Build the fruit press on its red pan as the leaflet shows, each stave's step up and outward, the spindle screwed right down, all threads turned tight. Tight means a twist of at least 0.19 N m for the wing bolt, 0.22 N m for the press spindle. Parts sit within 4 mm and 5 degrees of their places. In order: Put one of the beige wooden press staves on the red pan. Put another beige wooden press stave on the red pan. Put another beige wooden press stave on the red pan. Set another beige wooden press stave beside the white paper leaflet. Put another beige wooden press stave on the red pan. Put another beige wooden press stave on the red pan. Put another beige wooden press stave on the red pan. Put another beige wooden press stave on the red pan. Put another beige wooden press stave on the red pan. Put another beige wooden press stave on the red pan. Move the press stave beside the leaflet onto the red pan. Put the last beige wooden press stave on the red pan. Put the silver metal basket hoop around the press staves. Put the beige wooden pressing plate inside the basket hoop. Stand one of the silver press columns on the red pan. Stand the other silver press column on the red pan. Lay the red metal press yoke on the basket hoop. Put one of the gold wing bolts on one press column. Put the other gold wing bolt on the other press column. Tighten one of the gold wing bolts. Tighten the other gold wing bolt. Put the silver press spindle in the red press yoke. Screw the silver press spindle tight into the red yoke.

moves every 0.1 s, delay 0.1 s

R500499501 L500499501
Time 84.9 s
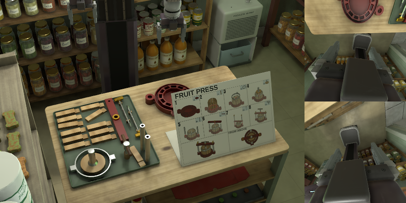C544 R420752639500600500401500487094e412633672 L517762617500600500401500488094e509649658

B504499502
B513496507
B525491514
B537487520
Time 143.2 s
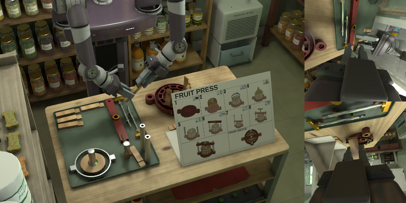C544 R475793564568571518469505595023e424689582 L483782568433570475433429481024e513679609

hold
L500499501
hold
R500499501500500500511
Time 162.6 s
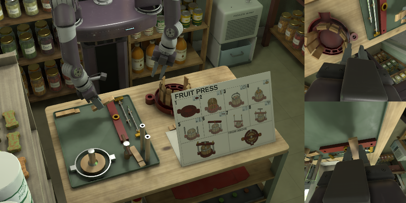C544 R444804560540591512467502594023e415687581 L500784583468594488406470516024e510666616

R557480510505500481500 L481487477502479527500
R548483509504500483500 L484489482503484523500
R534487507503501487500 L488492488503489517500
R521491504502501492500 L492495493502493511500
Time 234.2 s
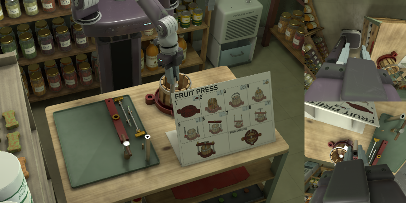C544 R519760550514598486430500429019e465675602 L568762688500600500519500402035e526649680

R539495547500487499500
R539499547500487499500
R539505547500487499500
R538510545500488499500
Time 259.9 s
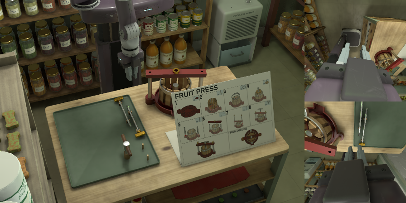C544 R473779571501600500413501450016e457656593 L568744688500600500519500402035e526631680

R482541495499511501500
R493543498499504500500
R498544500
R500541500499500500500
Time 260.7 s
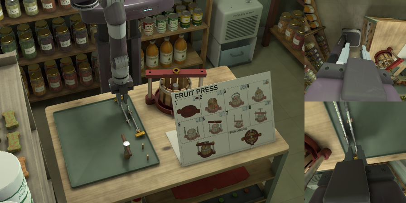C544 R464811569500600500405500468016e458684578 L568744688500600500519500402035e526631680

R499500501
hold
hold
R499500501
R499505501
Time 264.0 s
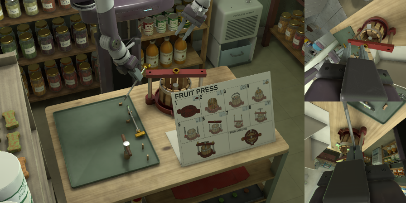C544 R484776571547587514430527566007e447661588 L524750605448583481583544465027e535641646

R521488503523526489500 L471502445506482516500
R517492503519521491500 L476501453505485514500
R511495503514514494500 L483500467503490510500
R506497502509509496500 L489500480501493507500
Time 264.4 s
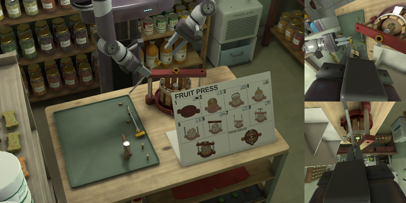C544 R493771572565574519462510592007e445663585 L512751583436573476577563490027e535649631

L495499492
R501499502502501499500
L500499501
R499500501500500500500 L500500501500500500500
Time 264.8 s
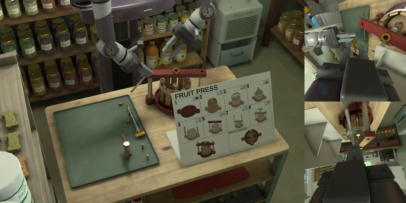C544 R494771572568570520467505594007e445664584 L511751579434571474574566493027e534651628

hold
hold
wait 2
L499499501
R500499501
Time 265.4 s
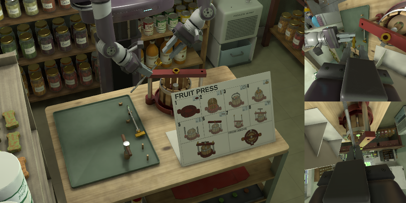C544 R494771572568571520467505594007e445665584 L511751579434571474574566493027e534652628

R500499502 L500499501
L500499502
R500499502
Re504497494 Le502497495
hold
L498500500500499500500
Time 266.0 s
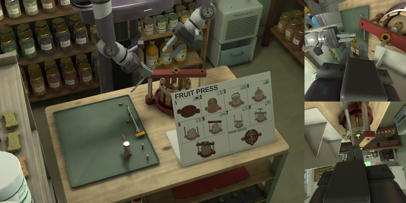C544 R494771573568571520467505594007e445665584 L511751579434571474574566493027e535651627

L494503498502497501500
L490507497504496502500
L487510495505495502500
L485511494504494502500
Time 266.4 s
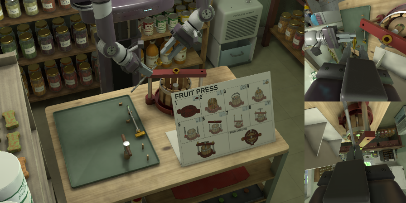C544 R494771573568571520467505594007e445665584 L509753578434571474574568498027e534652625

L487510495
L491507497
L496503500500500500500
L499500501500500500472
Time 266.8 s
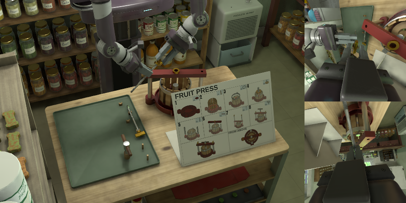C544 R494771572568571520467505594007e445665584 L503757576434571473572569504027e532655622

hold
hold
hold
R499499501500500500517
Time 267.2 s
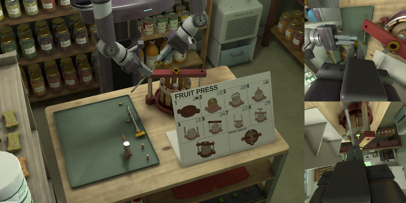C544 R494771573568571520467505594007e445665584 L503757576434571473572569504009e532655621

hold
hold
R500499501
R498497501
R493493499
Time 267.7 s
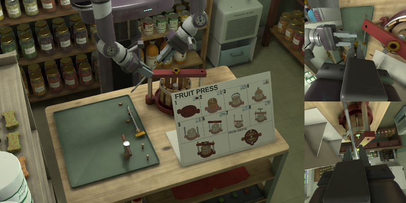C544 R494771573568571520467505594024e445665584 L503758576434571473572569504009e532655621

R488490497501501501500 L500498502
R484492495503505504500 L503493503
R482501492507510508500 L504485504500501498500
R480516487513519514500 L501473505500503493500
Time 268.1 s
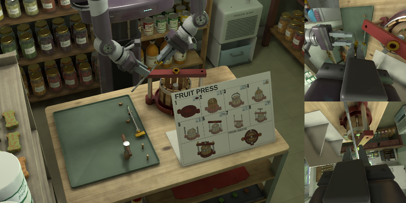C544 R490768571567572519470502595024e442661585 L504757576434571473572569504009e532655622

R478529482518528520500 L495462506499507487500
R473537478520537524500 L490451507500512480500
R469541475519542527500 L486447508501516474500
R468543474517546527500 L484454509502519471500
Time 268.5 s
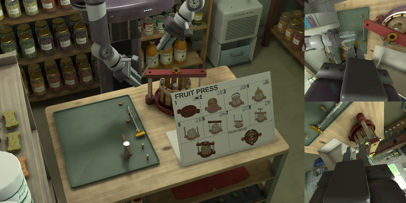C544 R480779563553584515511475596024e441666581 L503742578446582478584554497009e523641633

R470542474513547526491 L485468509503521471500
R472539475509546524500 L487483508505520473500
R476533478505540521500 L490496507506518477500
R483524484502530515500 L492507506505514482500
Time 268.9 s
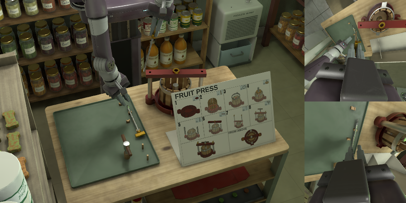C544 R467797553527596509576473560015e443677574 L497728582481598493595517472009e511632643

R490514491500519509500 L494510505504510488500
R495505497 L497506504502505494500
R499500500499502502500 L499501504
R500499502
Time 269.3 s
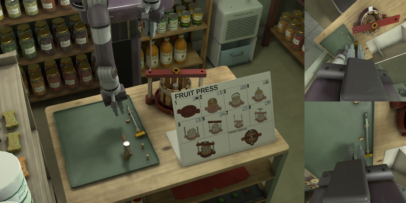C544 R462804547514599505593485533015e445683573 L494731583500600500591500458009e505634639

hold
hold
hold
hold
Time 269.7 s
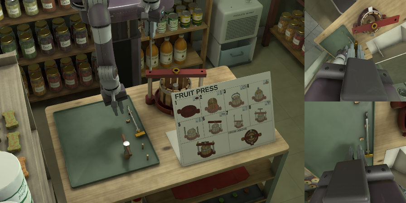C544 R462804548513599505593486533015e445683573 L494731584500600500591500458009e505634639

hold
L501499502
L501499503
hold
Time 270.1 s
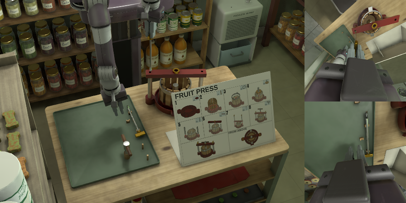C544 R462804548513599505593486533015e445683573 L494731584500600500591500458009e505634640

hold
L499502502
L499505502
L499505502
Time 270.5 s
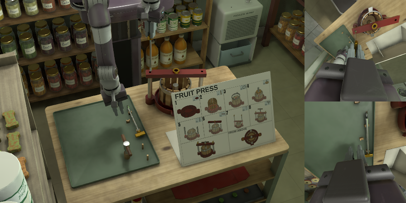C544 R462804548513599505593486533015e445683573 L494732584500600500591500458009e505634640

L500504502
L500506502
L500509502
L500506502
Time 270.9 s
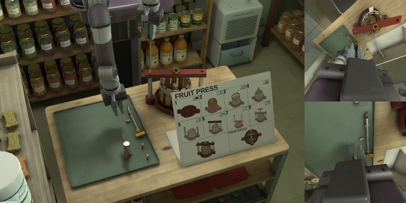C544 R462804548513599505593486533015e445683573 L494735584500600500591500458009e505635638

hold
hold
L500502501
L499505500
L499505500
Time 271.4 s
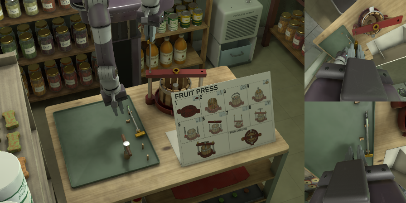C544 R462804548513599505593486533015e445683573 L494737584500600500591500458009e504636637

L500504501
L501506502
L501508502
L500506502
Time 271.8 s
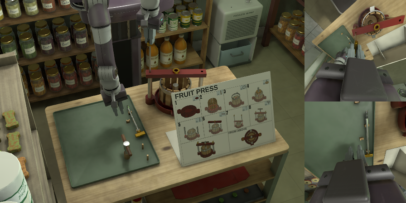C544 R462804548513599505593486533015e445683573 L493739584500600500591500458009e504637636

hold
hold
hold
L501506501
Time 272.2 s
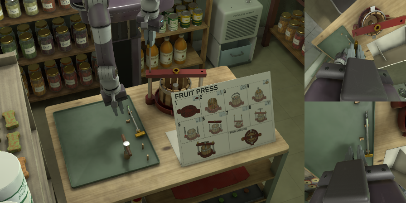C544 R462804548513599505593486533015e445683573 L493741584500600500591500458009e504638635

L501515501
L500528501
L500537502
L500544502
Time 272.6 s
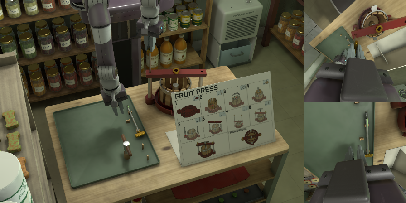C544 R462804548513599505593486533015e445683573 L494750584500600500591500458009e503641631

L500545502
L500540502
L500532502
L500521502
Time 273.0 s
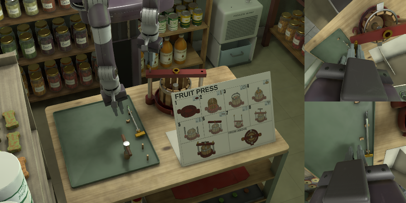C544 R462804548513599505593486533015e445683573 L493768584500600500591500458009e501651621

L501512502
L501507502
L500504502
L500505502
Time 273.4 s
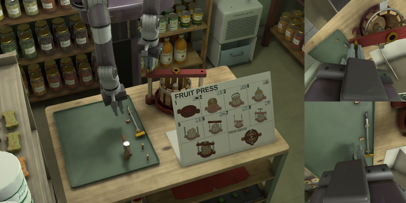C544 R462804548513599505593486533015e445683573 L493773584500600500591500458009e500655617

L500506502
L500507502
hold
hold
L500505502500520500500
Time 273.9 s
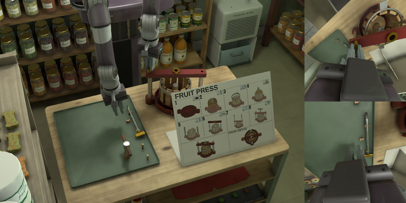C544 R462804548513599504593486533015e445683573 L493773584500600499591500458009e500656617

L500503502501539500500
L500503501501547500500
L500503501500547500500
L500502501500548500500
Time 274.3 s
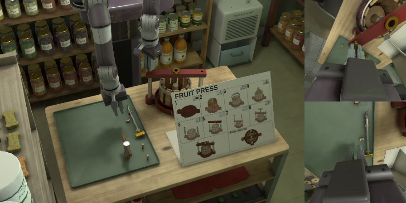C544 R462804548513599505593486533015e445683573 L493773584500600500564500423009e500656617

L500502501500545500500
L501499501500528500500
L501496501500511500500
hold
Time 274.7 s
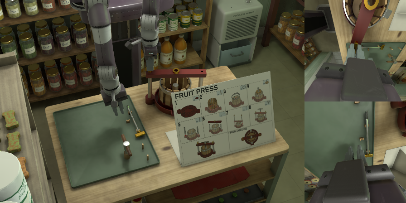C544 R462804548513599505593486533015e445683573 L493773584500600500511500401009e500656618

hold
L500495501
hold
L500496501500500500519
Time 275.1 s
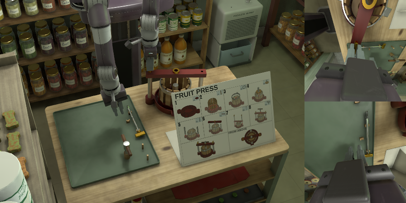C544 R462804548513599505593486533015e445683573 L493773584500600500509500400009e500655618

hold
hold
L501499502
L501499501
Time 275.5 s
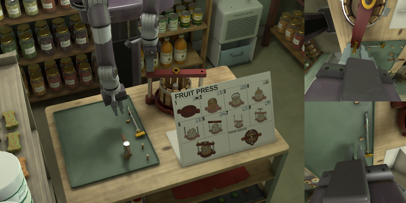C544 R462804548513599505593486533015e445682573 L493772584500600500509500400028e500655618

L501493501
L501486501500499500500
L502482501499495502500
R501499502 L503482501499489505500
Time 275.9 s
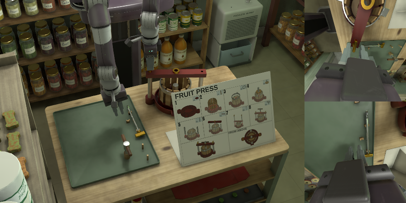C544 R462804547513599505593486533015e445683573 L494770584500600500509500400028e501653620

R505501502 L507486500499479509500
R510504502 L510489498498470514500
R517507501 L513489497499462518500
R523510502 L515488496501456521500
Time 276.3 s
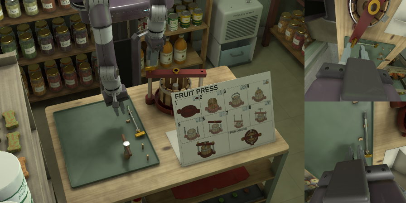C544 R463805548513599505593486533015e447684573 L496763583488599496537501407028e507648623

R526511502 L515487496505454524500
R524511502 L515486496508456525500
R518508502 L515485496511458526500
R512505501 L514486496513459527500
